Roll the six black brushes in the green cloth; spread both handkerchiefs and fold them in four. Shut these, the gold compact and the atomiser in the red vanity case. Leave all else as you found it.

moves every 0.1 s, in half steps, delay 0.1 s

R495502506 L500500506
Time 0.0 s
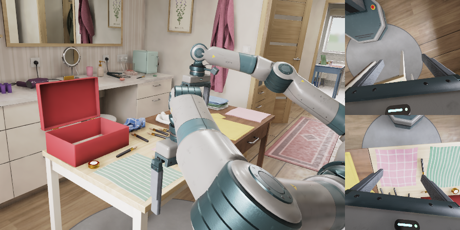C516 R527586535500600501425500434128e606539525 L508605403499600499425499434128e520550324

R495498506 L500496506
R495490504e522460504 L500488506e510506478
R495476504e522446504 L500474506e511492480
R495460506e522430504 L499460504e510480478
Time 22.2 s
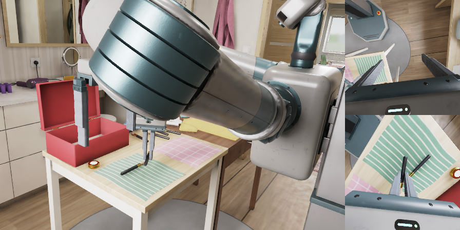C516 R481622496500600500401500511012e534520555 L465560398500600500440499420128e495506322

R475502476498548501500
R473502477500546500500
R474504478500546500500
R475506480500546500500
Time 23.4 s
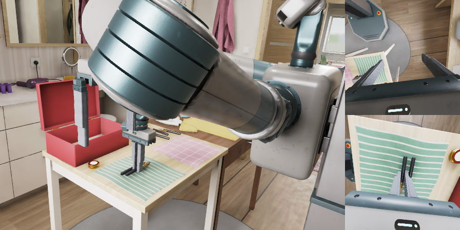C516 R473631488500600500419500559012e527525542 L465560398500600500440499420128e495506322

hold
hold
hold
R501502502500500500510
R501502502500500500505
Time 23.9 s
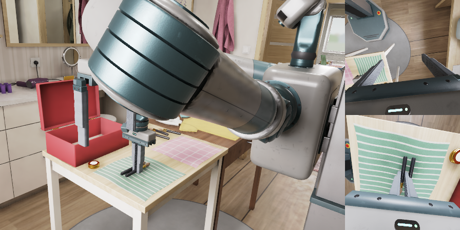C516 R473632488499600500419500559012e527526543 L465560398500600500440499420128e495506322

hold
hold
R499502503
R499494503
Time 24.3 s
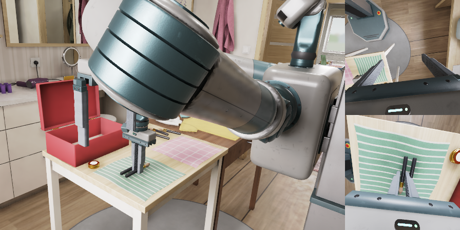C516 R473632488499600500419500559017e527526542 L465560398500600500440499420128e495506322

R500482504
R500460507
R501444516499496498500e509456499
R506452539499482498500
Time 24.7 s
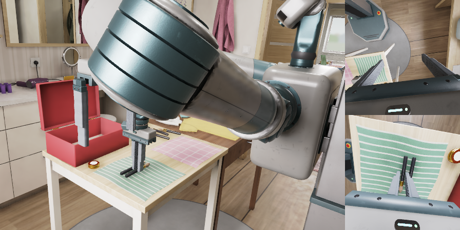C516 R473629488499600500419499559017e527524543 L465560398500600500440499420128e495506322

R511472562500468500500
R514490581500458500500
R514498588500454500503
R515502593499454498500
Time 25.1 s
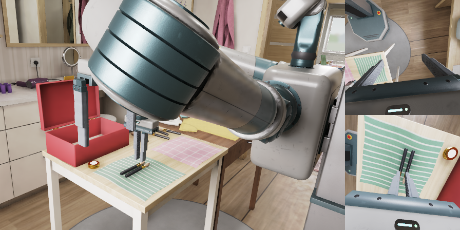C516 R475623496499600500412499547017e531519550 L465560398500600500440499420128e495506322

R515504593499454498500
R515504593502454499500
R515504593502454499500
R515502593500454500500
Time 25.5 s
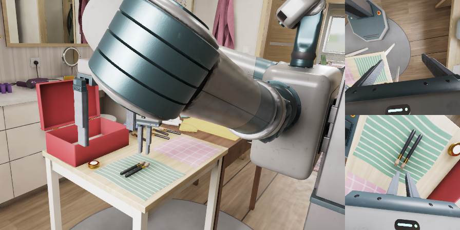C516 R477622511500600500402500522020e538521561 L465560398500600500440499420128e495506322

R516502592500454500500
R516504592500454500503e534500542
R516504592500454500500
R515504593500454500500
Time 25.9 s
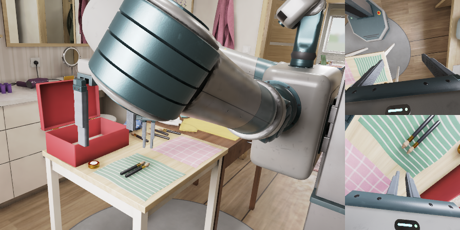C516 R480622526500600500400500495021e545523571 L465560398500600500440499420128e495506322

R515502593500454500500
R515502593502454499500
R515502593502452499500
R515504593502452499500
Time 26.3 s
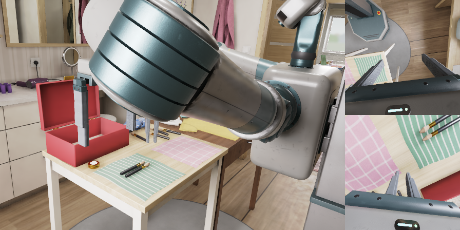C516 R482622541500600500405500469023e553525579 L465560398500600500440499420128e495506322

R515504593500454500503
R515504593500454500500
R515504593499454498504
R515504593500454500500e528502522
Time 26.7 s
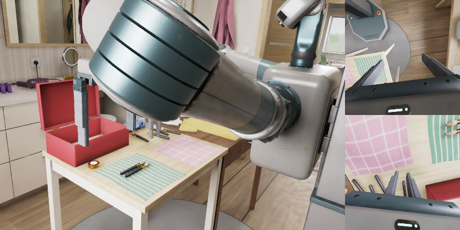C516 R485622556500600500417500445026e560527586 L465560398500600500440499420128e495506322

R513504591500454500500
R513504591500454500500
R513508587500454500500
R513522575500462500500
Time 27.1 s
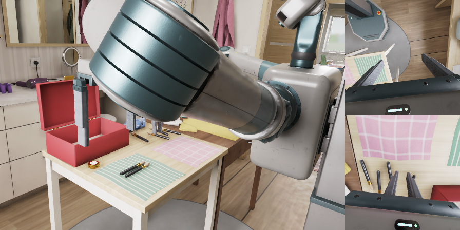C516 R488622570500600500434500425027e566529590 L465560398500600500440499420128e495506322

R509540558502472499500
R507552536502484499500
R501554521
R501544509
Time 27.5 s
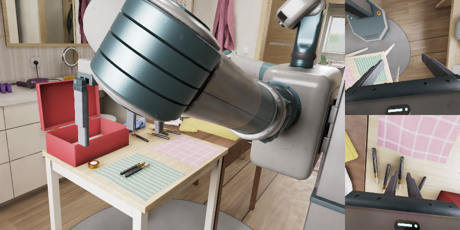C516 R490627581501600500449500414027e569534593 L465560398499600500440499420128e495506322

R499530503
R499518503
hold
hold
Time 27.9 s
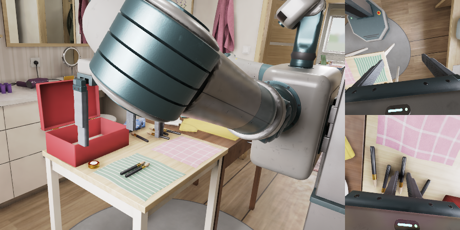C516 R490632581501600500450501413027e568537593 L465560398500600500440499420128e495507322

hold
hold
R499504503498500501473
hold
hold
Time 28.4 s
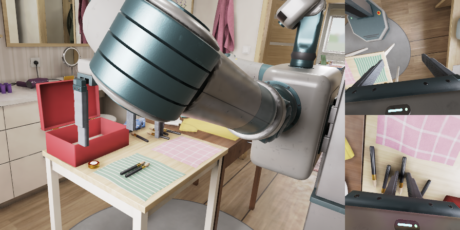C516 R490633581501600500450501413015e568537593 L465560398500600500440499420128e495506322

hold
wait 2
R499482503
R499460498
R495446482500510500500e495450492
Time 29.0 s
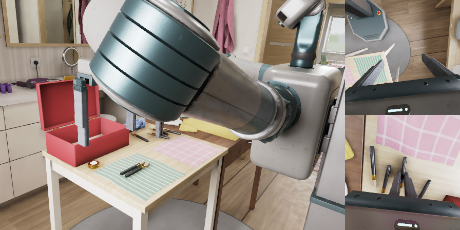C516 R490632581500600500450500413012e569537593 L465560398500600500440499420128e495506322

R491448460500520500500
R487464439499532498500
R486484426501540497500
R485498417499544498500
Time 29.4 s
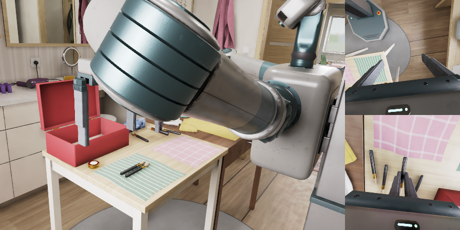C516 R488623576500600500442500418012e568531592 L465560398500600500440499420128e495506322

R483502414500546500500
R482504412500548500500
R482502412500548500500
R482504412498548501500e450476456
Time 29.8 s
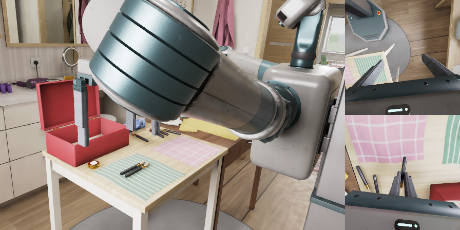C516 R486622562501600501423501436012e562528587 L465560398500600499440499420128e495506322

R482504412498548501500
R483504411498546501500
R483504411498546501500
R482504412500548500500
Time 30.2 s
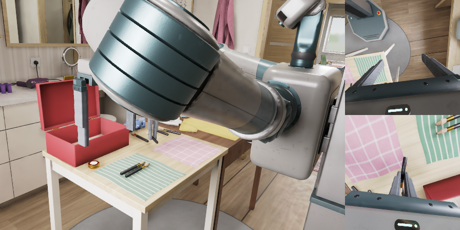C516 R482622547500600500409501460012e554526581 L465560398500600499440499420128e495506322

R481504412500548500500
R482502412500548500500
R482502412498546501500
R483502411498546501500
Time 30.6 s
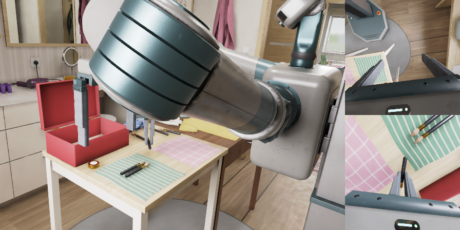C516 R479623532501600501401501486012e547524573 L465560398500600499440499420128e495506322

R483504411498548501500e451480432
R482504412498548501500
R482504412500548500500
R482504412500548500500
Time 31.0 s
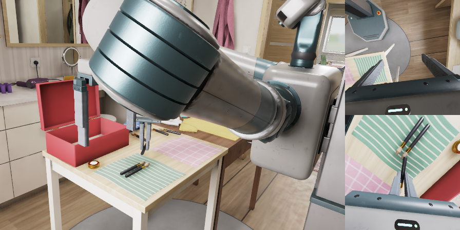C516 R476622517500600500401500513012e540522564 L465560398500600499440499420128e495506322

R483502411500548500500
R482502412498546501500
R483504414498546501500
R485512424498540501500
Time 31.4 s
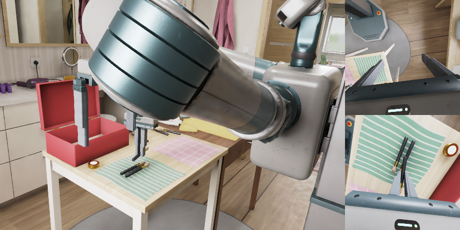C516 R473622502500600500408500540012e533521553 L465560398500600499440499420128e495506322

R487522439500534500500
R492534462500522500500
R495538482
R498532497
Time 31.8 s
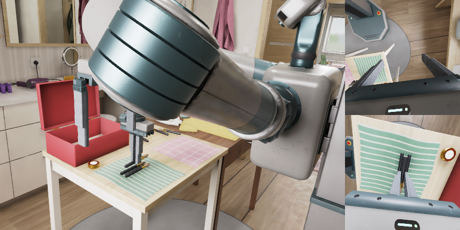C516 R471625490500600500418500558012e528523544 L465560398500600500440499420128e495506322

R500522500
hold
hold
hold
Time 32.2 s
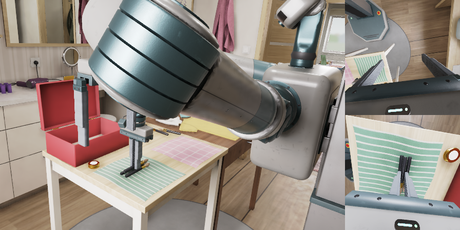C516 R471629490500600500419500559012e527525543 L465560398500600499440499420128e495506322

R499504503500500500510
R499504503500500500505
R499502503
R499494503
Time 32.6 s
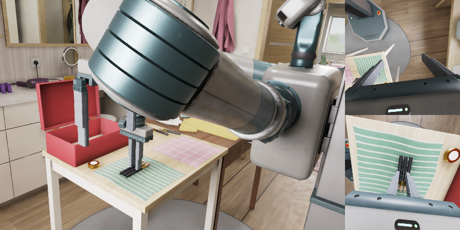C516 R470629489500600500419500559017e527525543 L465560398500600500440499420128e495506322

R500482504
R503468512500496500500
R505458526500490500500
R509466554500478500500e517472527
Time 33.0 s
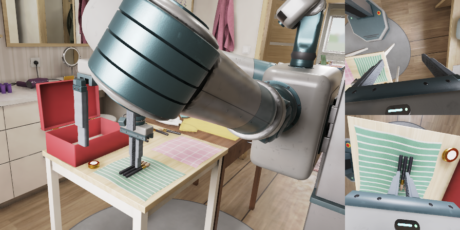C516 R471626490500600500419500559017e527523543 L465560398500600500440499420128e495506322

R512482585500468500500e527482549
R517496603499460498500e533494562
R518502612499456498503
R519504614499454498500
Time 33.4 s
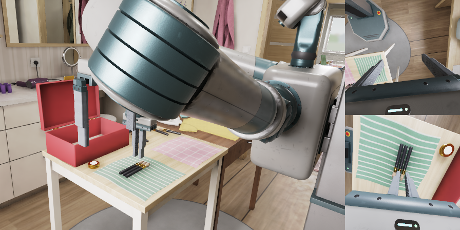C516 R472622501500600501411500545017e532520552 L465560398500600500440499420128e495506322

R519504614500454500500
R519504614500454500500
R519504614500454500500
R519504614500454500500
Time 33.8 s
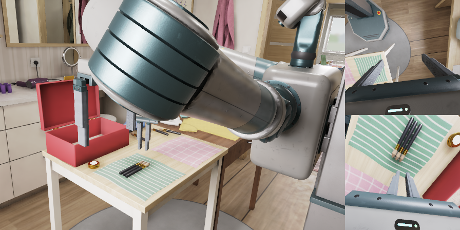C516 R476622519500600500402500520020e541522565 L465560398500600500440499420128e495506322

R517506615500454500503e545502552
R517504615500456500500
R517504615502456499500
R519504614502456499500
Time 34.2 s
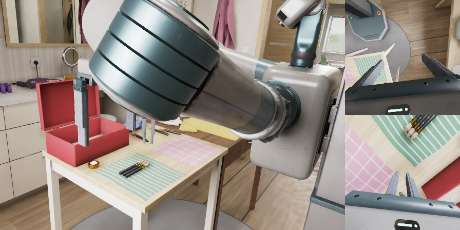C516 R479622538500600500400500494023e549524576 L465560398500600500440499420128e495506322

R519504614502454499500
R518504612500454500500
R518506612500454500500
R519506614500454500500
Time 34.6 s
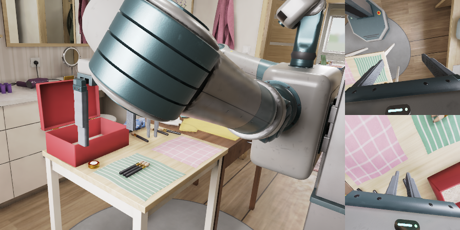C516 R482622556500600500405500468023e558527584 L465560398500600500440499420128e495506322

R519504614500454500503
R517504615500454500500e532508524
R519506614500454500500e530506521
R518506612500454500500
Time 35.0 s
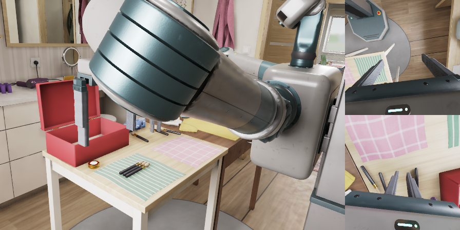C516 R485622575500600500417500445026e565530590 L465560398500600500440499420128e495506322

R517510608500456500500
R513524591500464500500
R511540569502474499500
R507552541502484499500
